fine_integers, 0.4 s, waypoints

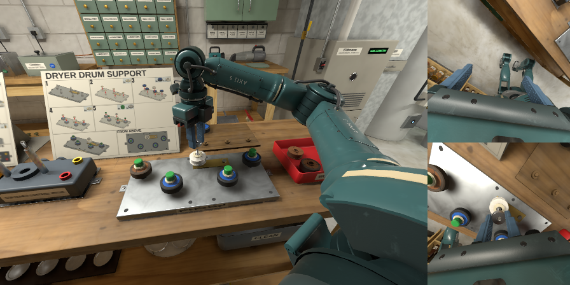R 456 -256 110, 0 0 -100, 33 -95 0, 28. L 309 271 302, 0 1 -100, 0 -100 -1, 110. Base. Head -37 34. Camera 100 -53 383, 66 -49 -56, -60 -80 0
45627,-25600,11017,30963,5206,-73,2757,30947,27109,30187,-31349,-8,44,11000,0,0,0,-6396,5995

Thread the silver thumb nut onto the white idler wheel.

45730,-25699,10656,30964,5155,-47,100,30940,27113,30186,-31349,-8,46,11000,-8,-3,1,-6378,5996
